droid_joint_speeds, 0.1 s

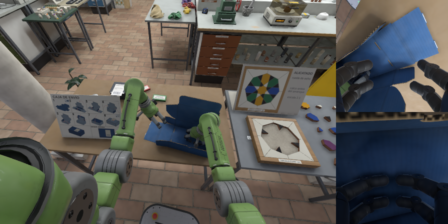R joints -15 1 41 50 40 -101 -38, 539 -36 4, 10 18 -98, 10 98 19, 8, tips 18 -11 130, 18 13 130, -18 13 130, -18 -13 130. L joints 8 -9 69 47 70 -133 -80, 532 174 146, 6 -33 -94, 62 76 -22, 69, tips 18 48 146, 18 -37 139, -18 -38 140, -18 38 139. Torso joints 758. Base. Camera 105 19 798, 60 14 -79, 22 -97 0

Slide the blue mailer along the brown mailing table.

[0.20, -0.16, 0.08, 0.12, 0.07, -0.09, -0.15, 0.83, 0.000, 0.000, 0.000, 0.000, 0.000, 0.000, 0.000, 0.000, 0.000, 0.000, 0.000, 0.000, -0.05, 0.25, -0.12, -0.24, 0.12, -0.05, -0.10, 0.56, 0.000, -0.036, -0.040, 0.000, -0.034, 0.015, 0.000, -0.044, 0.032, 0.000, 0.035, 0.019, 0.000, 0.000, 0.000, 0.00]
